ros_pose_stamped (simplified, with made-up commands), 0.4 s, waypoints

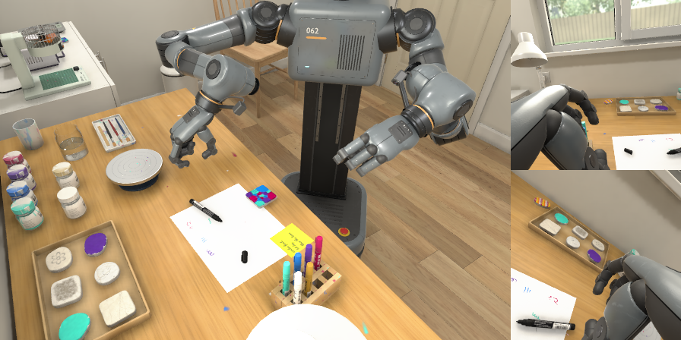R 589 -283 157, 1 1 -100, 63 -77 0, 22, tips 17 18 108, 26 69 109, 6 44 75, -13 40 67. L 637 65 248, 0 -63 -78, -89 36 -29, 22, tips 17 -18 108, 26 -69 109, 6 -44 75, -13 -40 67. Camera 1234 49 708, -74 -21 -64, -24 97 -3
right_pose: {position: {x: 0.5891, y: -0.2825, z: 0.1570}, orientation: {x: -0.942, y: -0.337, z: -0.008, w: 0.004}}
right_gripper: {position: 0.0216}
right_thumb: {thumb_x: 0.0173, thumb_y: 0.0182, thumb_z: 0.1082}
right_index: {index_x: 0.0259, index_y: 0.0685, index_z: 0.1092}
right_middle: {middle_x: 0.0056, middle_y: 0.0441, middle_z: 0.0752}
right_ring: {ring_x: -0.0131, ring_y: 0.0400, ring_z: 0.0667}
left_pose: {position: {x: 0.6375, y: 0.0646, z: 0.2475}, orientation: {x: 0.490, y: -0.806, z: 0.285, w: 0.173}}
left_gripper: {position: 0.0216}
left_thumb: {thumb_x: 0.0172, thumb_y: -0.0182, thumb_z: 0.1081}
left_index: {index_x: 0.0259, index_y: -0.0686, index_z: 0.1090}
left_middle: {middle_x: 0.0056, middle_y: -0.0441, middle_z: 0.0752}
left_ring: {ring_x: -0.0131, ring_y: -0.0402, ring_z: 0.0673}

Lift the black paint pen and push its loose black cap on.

right_pose: {position: {x: 0.5909, y: -0.2782, z: 0.1527}, orientation: {x: -0.942, y: -0.337, z: -0.008, w: 0.005}}
right_gripper: {position: 0.0156}
right_thumb: {thumb_x: 0.0173, thumb_y: 0.0237, thumb_z: 0.1076}
right_index: {index_x: 0.0258, index_y: 0.0685, index_z: 0.1091}
right_middle: {middle_x: 0.0056, middle_y: 0.0437, middle_z: 0.0750}
right_ring: {ring_x: -0.0129, ring_y: 0.0399, ring_z: 0.0664}
left_pose: {position: {x: 0.6658, y: -0.0014, z: 0.2173}, orientation: {x: 0.456, y: -0.860, z: 0.200, w: 0.108}}
left_gripper: {position: 0.0155}
left_thumb: {thumb_x: 0.0172, thumb_y: -0.0235, thumb_z: 0.1073}
left_index: {index_x: 0.0258, index_y: -0.0661, index_z: 0.1085}
left_middle: {middle_x: 0.0056, middle_y: -0.0440, middle_z: 0.0751}
left_ring: {ring_x: -0.0129, ring_y: -0.0402, ring_z: 0.0672}
